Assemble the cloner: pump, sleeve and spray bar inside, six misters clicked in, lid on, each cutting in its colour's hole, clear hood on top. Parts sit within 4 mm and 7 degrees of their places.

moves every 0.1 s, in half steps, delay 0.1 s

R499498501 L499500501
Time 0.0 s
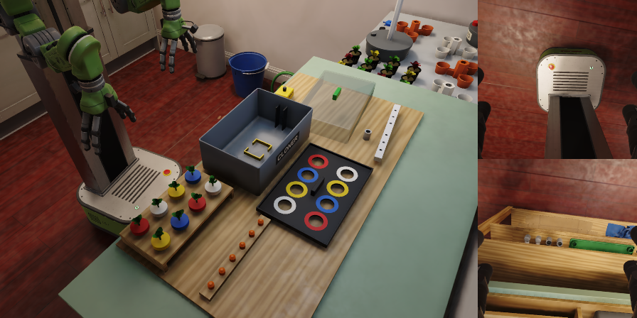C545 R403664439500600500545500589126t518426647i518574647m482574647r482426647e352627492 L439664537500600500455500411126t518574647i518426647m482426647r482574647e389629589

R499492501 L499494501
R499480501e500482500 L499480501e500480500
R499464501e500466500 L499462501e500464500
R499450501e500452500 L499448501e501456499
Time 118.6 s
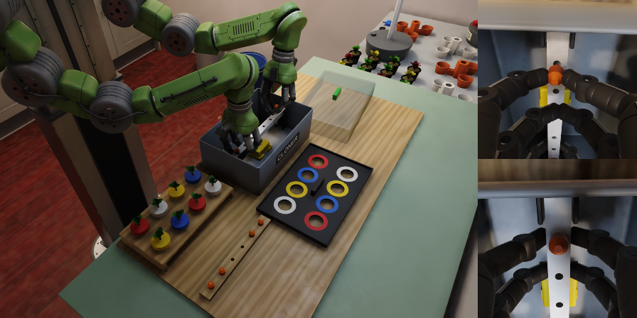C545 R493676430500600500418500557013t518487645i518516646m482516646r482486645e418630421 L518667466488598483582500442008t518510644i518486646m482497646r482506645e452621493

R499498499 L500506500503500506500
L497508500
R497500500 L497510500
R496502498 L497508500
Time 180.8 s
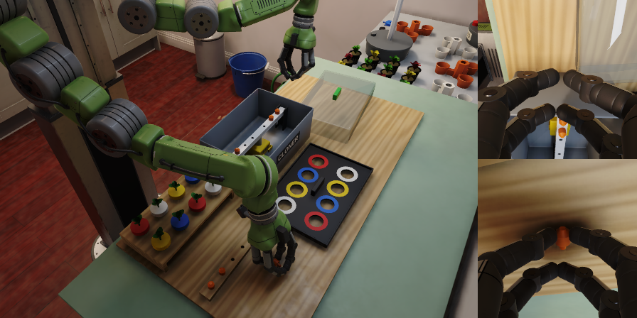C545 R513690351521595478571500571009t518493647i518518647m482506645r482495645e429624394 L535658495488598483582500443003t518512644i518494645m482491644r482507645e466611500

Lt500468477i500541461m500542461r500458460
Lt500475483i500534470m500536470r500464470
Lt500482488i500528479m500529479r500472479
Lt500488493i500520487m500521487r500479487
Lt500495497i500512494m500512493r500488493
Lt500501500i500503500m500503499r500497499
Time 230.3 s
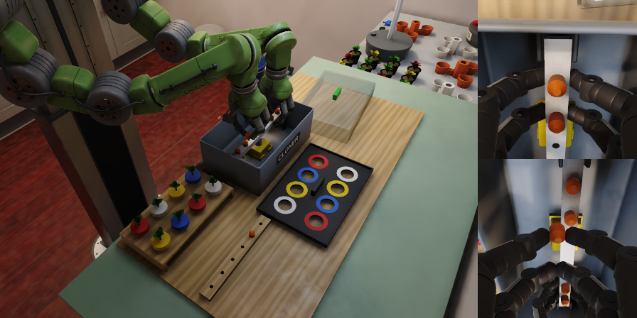C545 R501661436511598517417500556011t518487646i518514646m482504646r482492646e420622419 L519676465500600500581500441013t518514645i518485646m482485645r482514645e447625492

R509524550501504499500
R504516521
R499508501
hold
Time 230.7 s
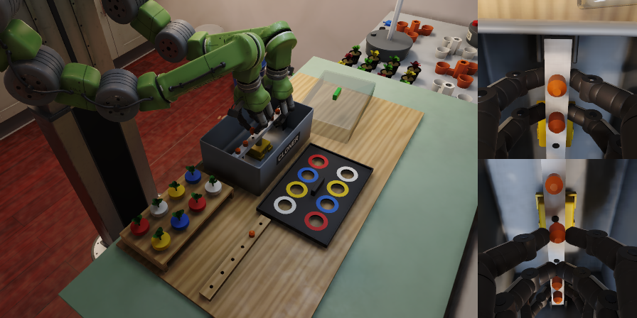C545 R504666445512598517418500558011t518487646i518514646m482504646r482492646e422623424 L519676465500600500581500441013t518514645i518485646m482485645r482514645e447625492

hold
R497498500
hold
hold
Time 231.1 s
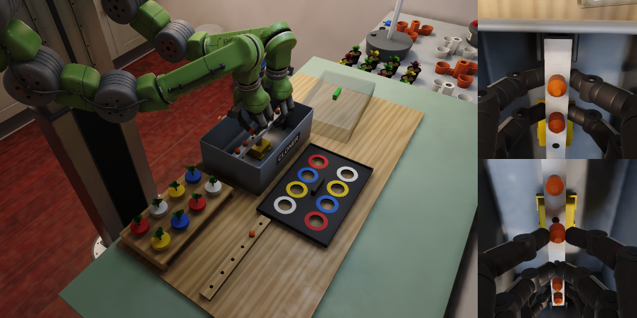C545 R504666445512598517418500558011t518487646i518514646m482504646r482492646e422624423 L519676465500600500581500441013t518514645i518485646m482485645r482514645e447625492

R500502497507500499500t500513494i500482493m500480489r500519490
R502506496513500499500t500526485i500465480m500464474r500536476
R499506496510500499500t500532479i500457470m500457463r500543465
R497504497r500543464
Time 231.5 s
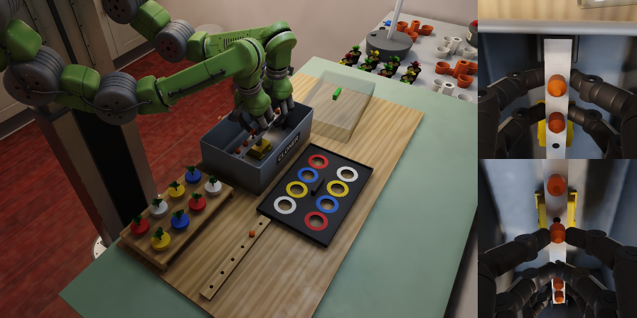C545 R504667445512597523418497557008t518489645i518513646m482503646r482493646e422624422 L519676465500600500581500441013t518514645i518485646m482485645r482514645e447625492

R497502500t500531479i500456469m500457462r500544464
Ri500455467m500456461r500544463
Rt501532479i500454466m500456460r500545462
Rt501532478i500454465m500455458r500545460
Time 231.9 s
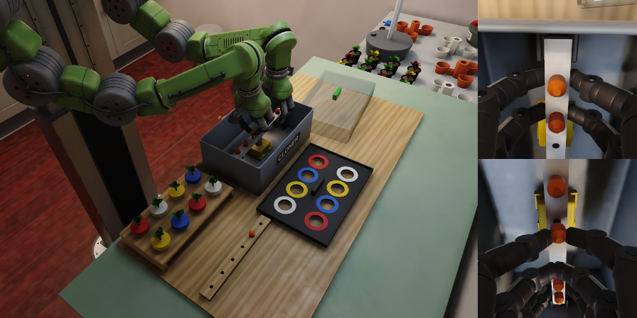C545 R504668445512597523418497557008t518490644i518513645m482503646r482494645e422625422 L519676465500600500581500441013t518514645i518485646m482485645r482514645e447625492

Rt500533477i500453464m500455457r500546459
Ri500452463m500454456r500547458
hold
hold
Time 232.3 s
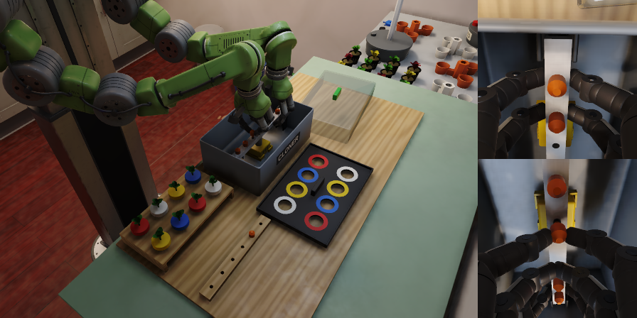C545 R504668445512597523418497557008t518490644i518513645m482503645r482494645e422625422 L519676465500600500581500441013t518514645i518485646m482485645r482514645e447625492

hold
R496498498
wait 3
R499502499503500503500
R499504499506500506500
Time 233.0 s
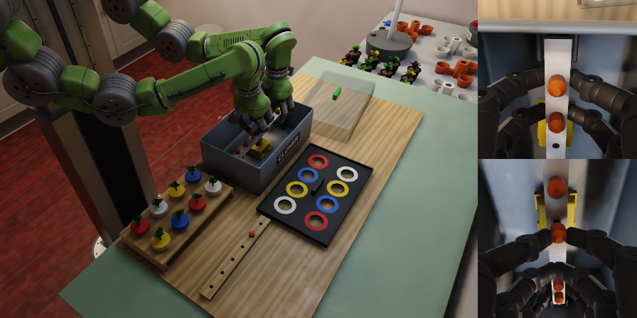C545 R504668445512597523418497557008t518490644i518513645m482503645r482494645e422625422 L519676465500600500581500441013t518514645i518485646m482485645r482514645e447625492

R499506499
R497508500
R496510501
R496510501 L497498500
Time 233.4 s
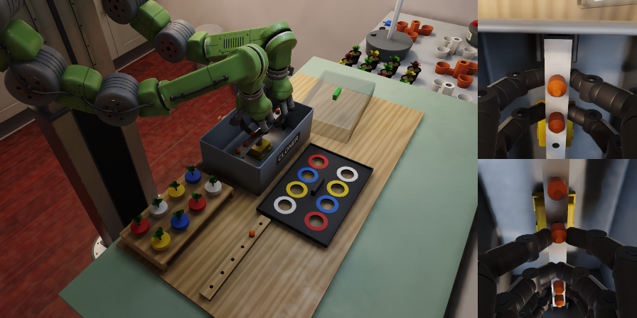C545 R504669445510596525418493557008t518490644i518513645m482503645r482494645e423625421 L519676465500600500581500441013t518514645i518485646m482485646r482514645e447625492

R497512500 L497500500
R496514498
hold
R496512498
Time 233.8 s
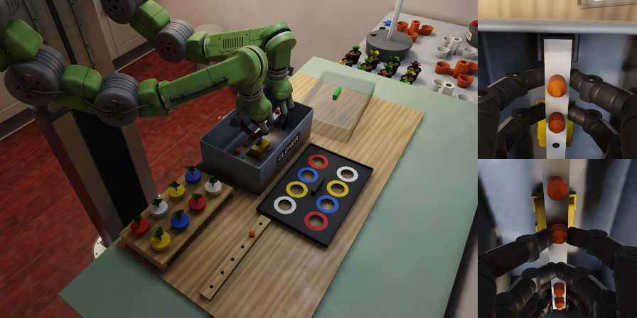C545 R504670445510596525418494557007t518490644i518514645m482503645r482494645e423625421 L519676465500600500581500441013t518514645i518485646m482485645r482514645e447625492

hold
hold
R496516498 L497502500
R496522498 L497504500
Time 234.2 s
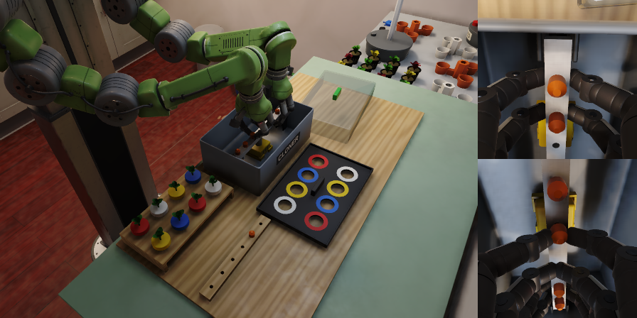C545 R504670445510596525418494557007t518491644i518514645m482503645r482494645e423625421 L519676465500600500581500441013t518514645i518485646m482485645r482514645e447625492

R496528498
R496534498 L497506500
R494542497t501531479i500451462 L497508500
R494546497 L499510499
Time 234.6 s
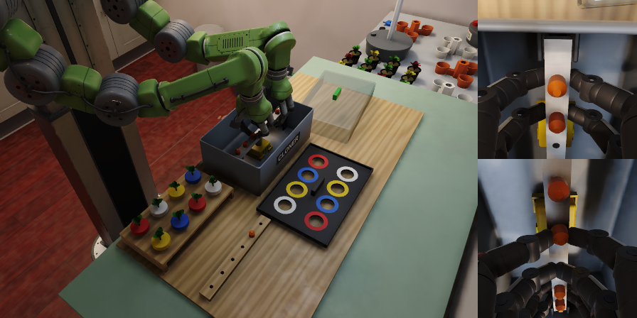C545 R505671445510596525418494557007t518492643i518514645m482503645r482494645e423625421 L518676465501600500581500441013t518514645i518485646m482485645r482514645e447625492

R494542497
R494540497
R496526498 L500504500
R494510497 L500500500
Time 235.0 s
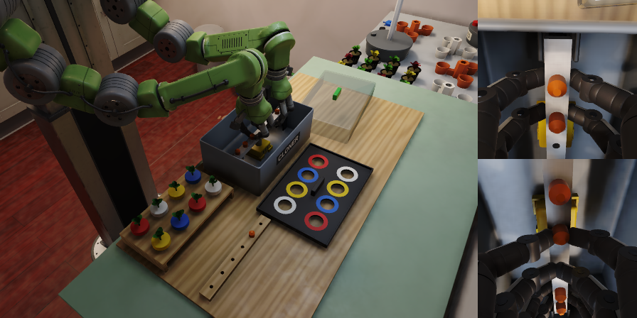C545 R505672445511596525418494557007t518492643i518515645m482503645r482494645e423625421 L518676465501600500581499441013t519514645i518485646m482485645r482514645e448626492

R496502498 L500498500
R494496500
R493494498 L497496500
hold
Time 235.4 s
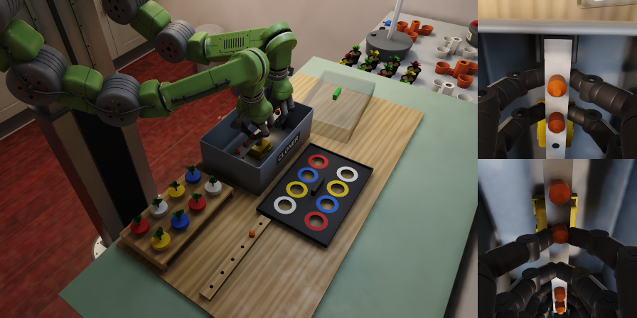C545 R505671445509596525418493557007t519491643i518514645m482503645r482494645e423625421 L519677465500600500581500441013t518514645i518485646m482485645r482514645e447625492

hold
hold
hold
Rt500525485i500460474m500462469r500539471 L499496501t500472484i500541473m500540474r500461475
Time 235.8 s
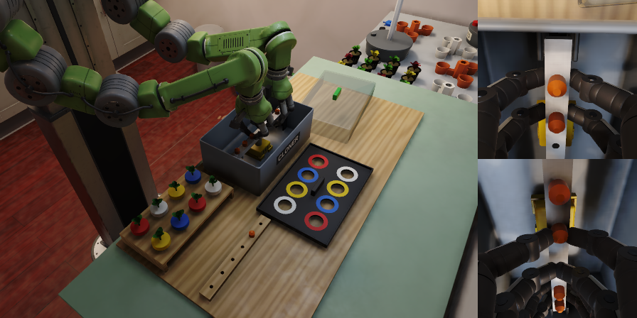C545 R504671445510596525418493557007t519491643i518514645m482503645r482494645e423625421 L518676465500600500581500441013t518514645i518485646m482485645r482514645e447625492

R494498500t500509496i500484494m500485492r500515493 L496496501t500490496i500516494m500516494r500485494
Rt500499500i500500501m500500501r500500501 L496496501t500501500i500500501m500500501r500500501
R494494497t500499500i500501500m500501500r500499500 Lt500501500i500499500m500499500r500501500
R492474491499500501500t500499499i500501499m500501499r500499499 Lt500501499i500499499m500499499r500501499
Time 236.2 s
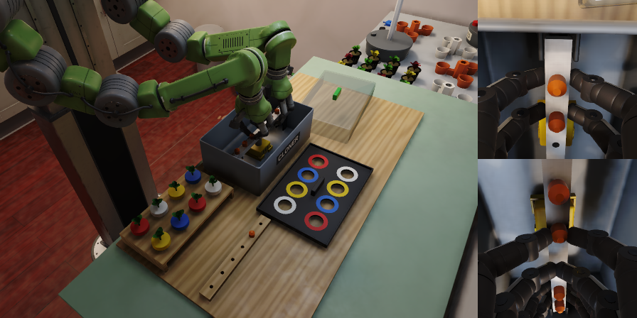C545 R504671445510596525418493557010t519489644i518515646m482504646r482493646e422626421 L518676465500600500581500441016t518516646i518484647m482484647r482516646e447625493

R483456483t500499499i500501499m500501499r500499499 L497494500t500501500i500499499m500499499r500501499
R463456458496500501500t500494500i500505499m500506499r500494499 L497468497t500504500i500496500m500496500r500504500
R444470432491500503500t500490502i500508501m500515500r500487500 L493442487t500506500i500494500m500495500r500505500
R433480421490500504500i500506501m500516501 L487436454499500501500t500505500i500496500
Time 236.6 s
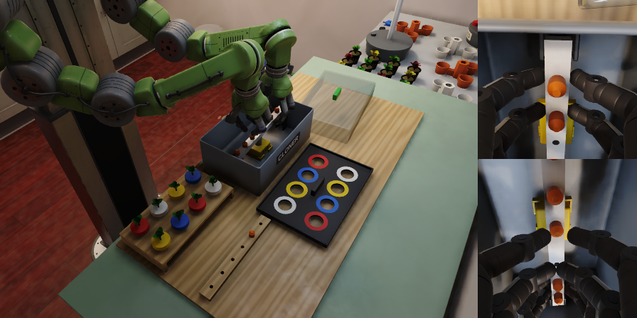C545 R501664440509597524418494557016t519486644i518518645m482507646r482490646e420624420 L518673465500600500581500442021t518518646i518481646m482481646r482518646e447624492

R430482418489498505500t500496502i500502501 L479448420497500503500t500502501r500503501
R431484416489498505500t500498501 L475464399496500504500
R433488418489500505500r500498501 L473478390493500504500
R433490418490500507500 L473484388493500504500
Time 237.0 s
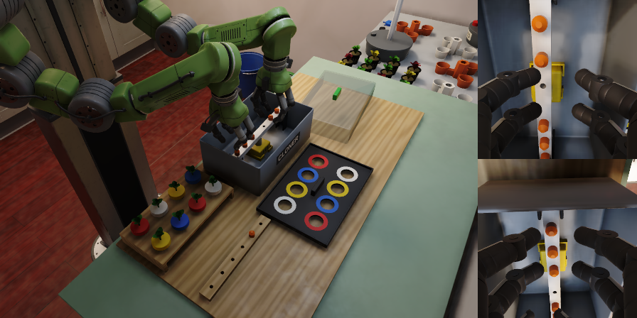C545 R488660426508598518418496557029t519478646i518523646m482521647r482479646e410624416 L516663454499600498581500442030t518523646i518477646m482477646r482523646e451619488

R433490418490500507500e449472487 L473486388493500504500e515502475
R433492418489500505500e449478490 L473486388493500504500e527498450
R430494418489498505500 L473488388493500504500e530500444
R430496418489498505500 L473492388493498504500e528502440
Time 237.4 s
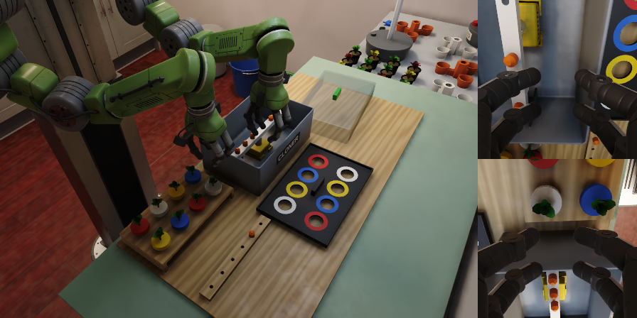C545 R473658406505599510419498558029t519478646i518523646m482522647r482477647e398620413 L510660428496600494581500442030t518523647i518477646m482477646r482523647e456618479

R433494418489500505500 L473496388493498504500e524500438
R439494428489500505500 L474508389493500504500e520500440
R449494441491500505500 L474522392491500503500e514500442
R467496462493500504500 L476538396491500503500
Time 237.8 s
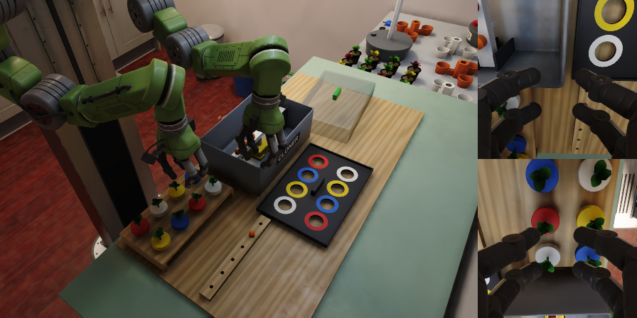C545 R460657389502600503418500558029t519478646i518523646m482523647r482477647e390618412 L504659404492599491581501442030t518523647i518477646m482477646r482523647e461618466

R485500484 L478552402491498503500
R494500497 L481564408491498503500
L482570415491498503500
L482566426491500503500
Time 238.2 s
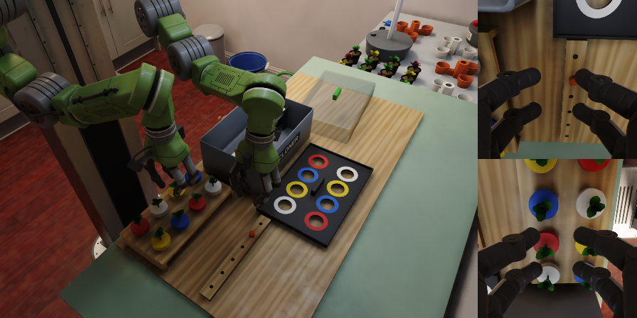C545 R455656384500600500418500558029t519478646i518523646m482523647r482477647e387617412 L499670382490599487582501442030t518523647i518477646m482477646r482523647e463618454

L484556437
L491534462
L496516484
L499506499497498500500
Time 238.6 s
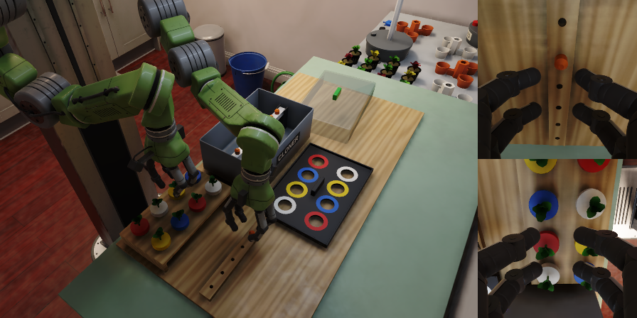C545 R455656384500600500418500558029t519478646i518523646m482523647r482477647e387617412 L496681369488598484581501442030t518523647i518477646m482477646r482523647e464616445

hold
hold
hold
hold
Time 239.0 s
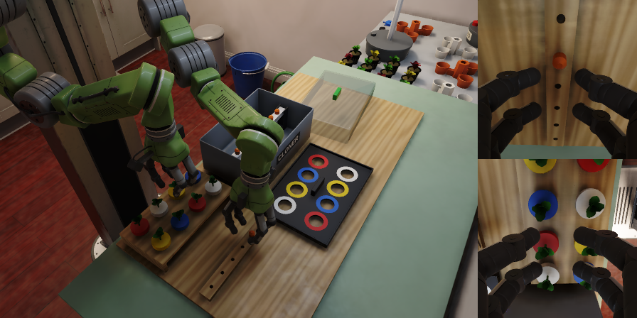C545 R455656384500600500418500558029t519478646i518523646m482523647r482477647e387617412 L496682368488598483582500443030t518523647i518477646m482477646r482523647e464617445

hold
L500498503
R500500503 L501498504
hold
hold
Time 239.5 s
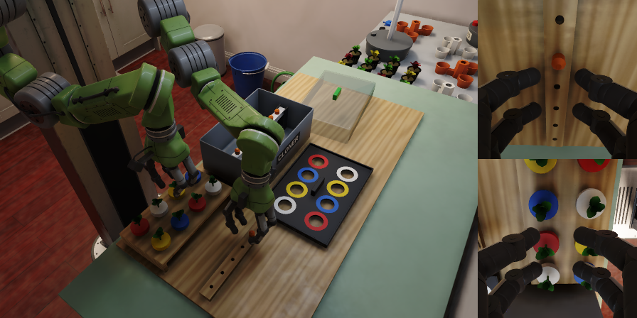C545 R455657384500600500418500558029t519478646i518523646m482523647r482477647e387617412 L496682368488598483582500443030t518523647i518477646m482477646r482523647e464617446

hold
L499502501500494500500t500497500i500502500m500502500r500497500
L500506500500488500500t500496499i500504499m500504499r500494498
L500510500500480500500t500488496i500517495m500516495r500482494
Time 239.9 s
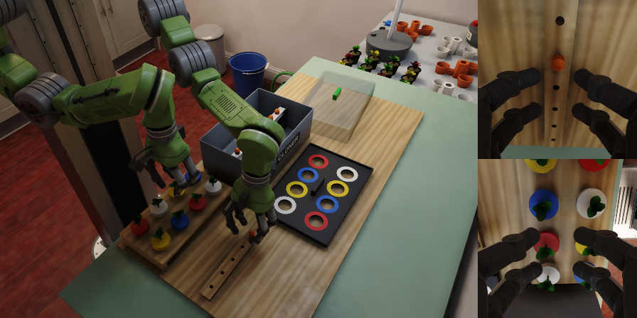C545 R456657384500600500418500558029t519478646i518523646m482523647r482477647e388617412 L497682368489598483584500445027t518521647i518478646m482478646r482522647e464617446

L501512499500476500500t500498500i500501500m500501500r500498500
L500520500500480500500t500503501i500497502m500497502r500504502
L499524501497486500500
R500498503 L499520501
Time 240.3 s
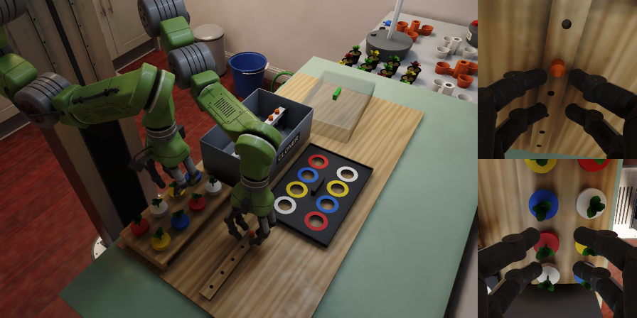C545 R455657384500600500418500558029t519478646i518523646m482523647r482477647e387617412 L497685368491598482590500457018t518517646i518483645m482483645r482516645e464618446

L500512503500498500500
hold
hold
hold
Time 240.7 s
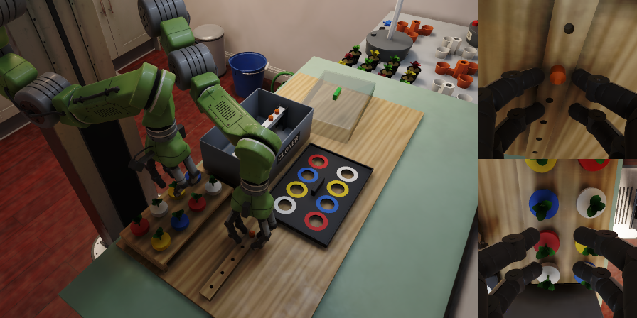C545 R456656384500600500418500558029t519478646i518523646m482523647r482477647e388617412 L497688368491598481591500459023t518520646i518481647m482480647r482519647e464619446

Lt500496500i500505500m500505500r500495500
hold
Lt500496500i500506500m500505500r500495500
Lt500496501i500501500m500505500r500495500
Lt500496500m500505500r500495500
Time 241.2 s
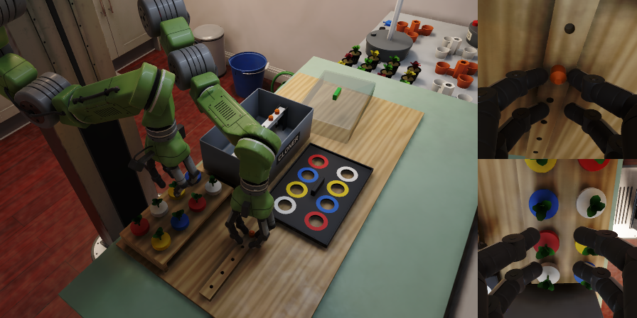C545 R456656384500600500418500558029t519478646i518523646m482523647r482477647e388617412 L497688368491598481591500459016t518515646i518484647m482485647r482514647e464619446

Lt500495500m500505500r500495500
Lt500500499m500506500r500495500
Lm500506500r500495500
Lt500501500m500505500r500495500
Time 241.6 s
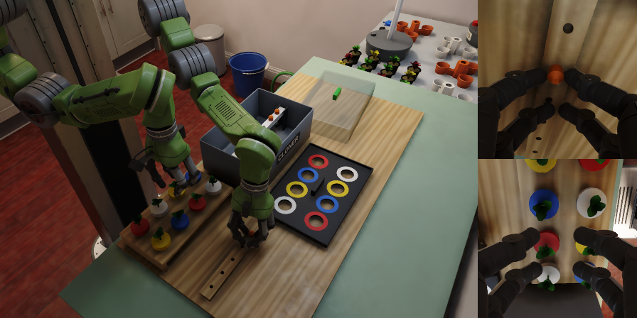C545 R456657384500600500418500558029t519478646i518523646m482523647r482477647e388617412 L497688368491598481591500459014t518513647i518483647m482492647r482509647e464619446

L499500501t500495499i500507498m500504498r500496498
Lt500494498i500509497m500505496r500495496
hold
L500484506
